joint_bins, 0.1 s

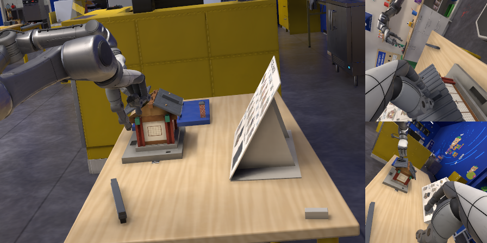R joints 91 71 -66 121 103 -42 9, 592 -73 238, 12 25 -96, 40 87 27, 28, tips 14 20 134, 16 82 135, 7 47 81, -11 44 71. L joints 51 107 -44 103 147 -59 -99, 551 473 165, 52 -8 -85, 6 100 -6, 0, tips 16 -38 134, 18 -59 135, 7 -48 68, -11 -47 60. Torso joints 528. Base. Camera 702 -1209 536, 0 96 -27, 99 -3 -11

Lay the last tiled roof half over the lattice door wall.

128 128 128 128 128 128 128 70 128 128 128 128 128 128 128 128 128 128 128 128 128 128 128 128 129 129 127 0 128 128 128 128 128 128 128 128 128 128 128 128 128 128 128 128
